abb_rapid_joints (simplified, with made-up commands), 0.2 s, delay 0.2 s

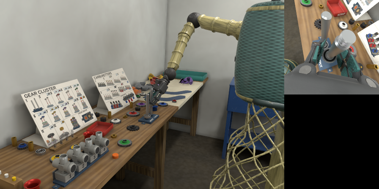R joints 106 27 35 113 -7 17 -70, 697 -1 124, 37 59 -72, 85 -53 0, 46. Torso joints 832. Base. Camera 150 1389 601, 39 -88 -28, -91 -41 2
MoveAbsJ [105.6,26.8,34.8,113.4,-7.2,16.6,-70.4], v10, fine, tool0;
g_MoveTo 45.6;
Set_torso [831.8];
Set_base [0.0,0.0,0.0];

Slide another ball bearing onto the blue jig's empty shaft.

MoveAbsJ [98.5,27.1,36.6,109.7,-10.3,18.0,-71.4], v150, fine, tool0;
g_MoveTo 35.9;
